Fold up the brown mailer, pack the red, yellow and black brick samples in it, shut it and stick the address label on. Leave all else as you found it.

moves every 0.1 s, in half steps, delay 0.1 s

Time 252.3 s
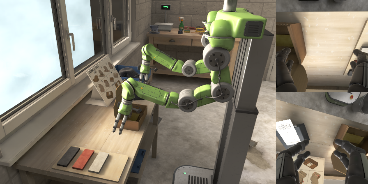C526 R508662624484599496501496400069t519457647i518542646m482543647r482457647e587624600 L476682520481598507472501404126t518588637i518412638m482412638r482588638e563632500

L426502408500498508500
L426504410502498515500
L428506409503498520500
L431508407504498524500
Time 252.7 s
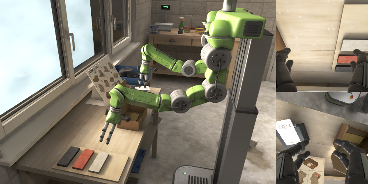C526 R508662624484599496501496400069t519457647i518542646m482543647r482457647e587624600 L460683501477597508473501404126t518588637i518412638m482412638r482588638e552631495

L431510407505498526500
L431510407505498524500
L429510407505496524500
L433510414504496524500
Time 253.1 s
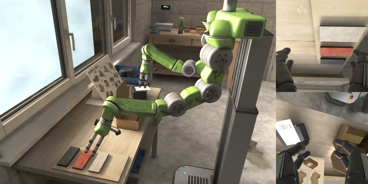C526 R508662623484599496501496400069t519457647i518542646m482543647r482457647e587624600 L445686481462592512473501404126t518588637i518412638m482412638r482588638e545631487

L461506447501498517500
L488498482
hold
L501496504
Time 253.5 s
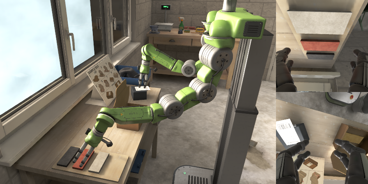C526 R508662623484599496501496400069t519457647i518542646m482543647r482457647e587624600 L435687469452587513475501403126t518588637i518412638m482412638r482588638e540630481

hold
hold
hold
hold
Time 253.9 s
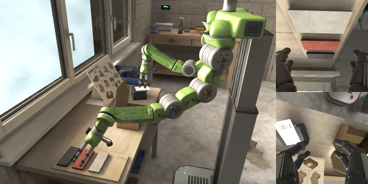C526 R508662623484599496501496400069t519457647i518542646m482543647r482457647e587624600 L435687469451587513475500403126t518588637i518412638m482412638r482588638e540630481

L504498501
hold
L503498503
hold
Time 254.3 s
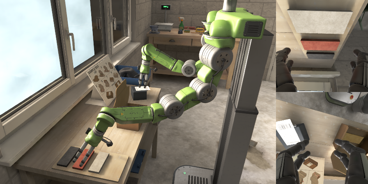C526 R508662623484599496501496400069t519457647i518542646m482543647r482457647e587624600 L435687469451587513475500403126t518588637i518412638m482412638r482588638e540630482

hold
hold
L485514508i500502501m500503501r500496502
L469532514t500496502i500507504m500508504r500491504
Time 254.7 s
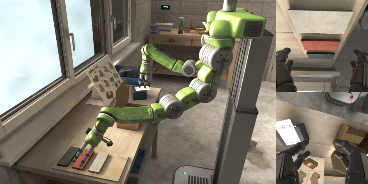C526 R508662623484599496501496400069t519457647i518542646m482543647r482457647e587624600 L435687469451586513475500403126t518588637i518412638m482412638r482588638e540630482

L462540518t500500501i500502501m500502501r500497501
L464540517t500496502i500506503m500506503r500493503
L476532512t500502499i500499499m500497499r500503499
L490524505t500496502i500506503m500505503r500495503
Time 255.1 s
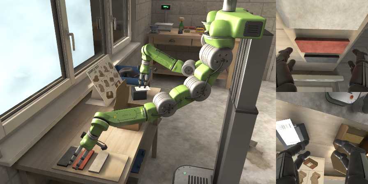C526 R508662623484599496501496400069t519457647i518542646m482543647r482457647e587624600 L427696473452587513475500403126t518585639i518417640m482418641r482581641e532627482

L499520502t500501500i500497499m500496498r500505498
L504518501t500497502i500502502m500504502r500497502
L502508501t500502500i500496499m500496498r500505498
L502502501i500497498r500503498
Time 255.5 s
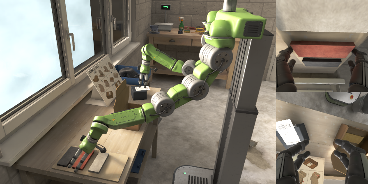C526 R508662623484599496501496400069t519457647i518542646m482543647r482457647e587624600 L426701473452587513475500403126t518584640i518417641m482418641r482582641e530627482

Lt500502499
Lt500495503i500503502m500502501r500496502
Lt500489506i500510506m500508505r500490506
Lt500486507i500511507m500511507r500489507
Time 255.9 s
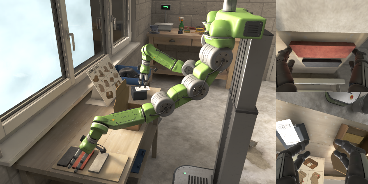C526 R508662623484599496501496400069t519457647i518542646m482543647r482457647e587624600 L426701473452587513475500403126t518586640i518415639m482415640r482585640e529627482

Lt500490505i500512506m500510506r500490505
Lt500500499i500501500m500512503r500489502
Lt500500499m500513501r500489501
Lm500512500r500488500
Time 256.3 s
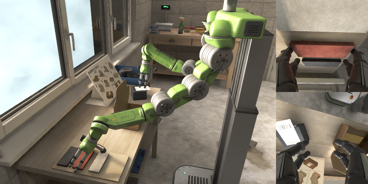C526 R508662623484599496501496400069t519457647i518542646m482543647r482457647e587624600 L426701473451586512475500403126t518583642i518417642m482430647r482569647e529627482

Lm500511500r500489500
Lm500511500r500489500
Lm500511500r500489500
Lm500511500r500489500
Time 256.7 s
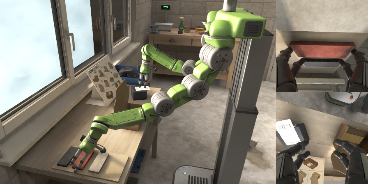C526 R508662623484599496501496400069t519457647i518542646m482543647r482457647e587624600 L426701473451587513475500403126t518583641i518417641m482445647r482555647e529627482

Lm500511500r500489500
Lm500511500r500489500
Lm500511500r500488500
Lt500497502m500506500r500494500
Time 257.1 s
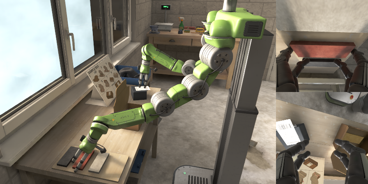C526 R508662623484599496501496400069t519457647i518542646m482543647r482457647e587624600 L426701473451587513475500403126t518583641i518417641m482456647r482544647e529627482

Lt500479507i500511505m500507499r500493499
Lt500472508i500521508m500515497r500486497
Lt500467508i500529510m500520496r500480496
hold
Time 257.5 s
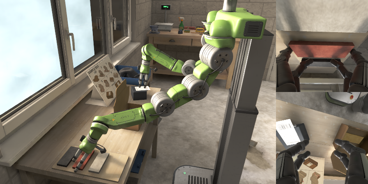C526 R508662623484599496501496400069t519457647i518542646m482543647r482457647e587624600 L426701473451586512475500403126t518581642i518416641m482467646r482533646e530627482

Lt501472503i500532510m500513497r500487497
Lm500507499
Lt501474503i500532510r500496499
hold
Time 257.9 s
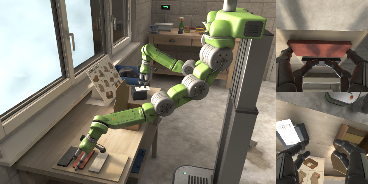C526 R508662623484599496501496400069t519457647i518542646m482543647r482457647e587624600 L426700473451586512475499403126t518570645i518418642m482485642r482514642e529627482

L505502504
L505482504501500498500
L507458504501500496500
L521442508
L548442516501500498500
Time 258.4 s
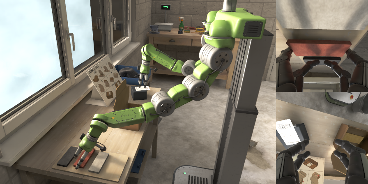C526 R508662623484599496501496400069t519457647i518542646m482543647r482457647e587624600 L426698473452587512475500403126t518569645i518417642m482486642r482514642e530626482

L576450524501502498500
L593454531501504498500
L599464541
L591468551499502498500
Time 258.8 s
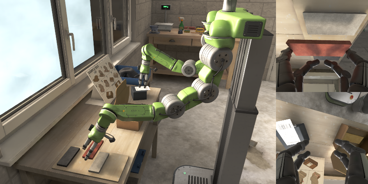C526 R508662623484599496501496400069t519457647i518542646m482543647r482457647e587624600 L440687478454588513474500403126t518569645i518417642m482486642r482514642e545632486

L579478566
L568484582501502498500
L560488594
Re498498499 L556490601e549514524
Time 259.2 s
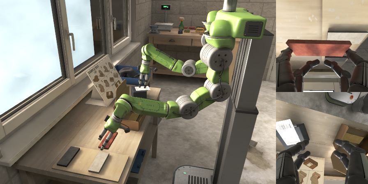C526 R508662623484599496501496400069t519457647i518542646m482543647r482457647e587624600 L457682491454588512473499404126t518569645i518417642m482486642r482514642e562637492

L554492603t500478504i501535511m500499500r500501501
L551494604i501535511
L546494607i501535511
L542494608502502501500i502535511
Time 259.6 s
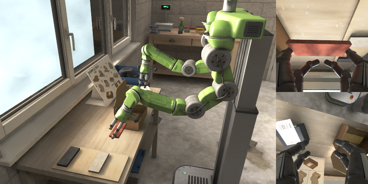C526 R508662624484599496501496400069t519457647i518542646m482543647r482457647e587624600 L467681510454588512473499404126t518569645i518417642m482486642r482514642e573639496

L538496609i502535511
L536498608i502535510r500499499
L533500609501500502500i502535510
L533498609503500503500i502535511
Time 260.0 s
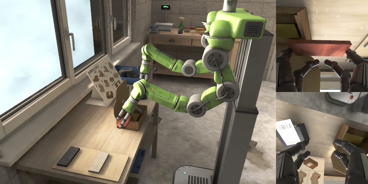C526 R508662624484599496501496400069t519457647i518542646m482543647r482457647e587624600 L476680532454588512473499404126t518569645i518417642m482485643r482515643e576639500

L533498609i502535510
L532500605502502501500i502535510r500501500
L529508594501502502500i502535510
L526520578i502535510
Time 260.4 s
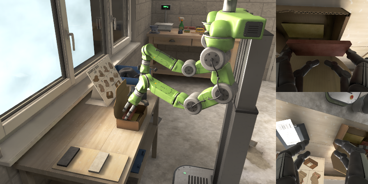C526 R508662624484599496501496400069t519457647i518542646m482543647r482457647e587624600 L483681559452587513473499404126t518569645i518417642m482485643r482514642e574638505

L516542546i503535510
L508562517i503535510
L503562503i503535510
L502552499i503535510
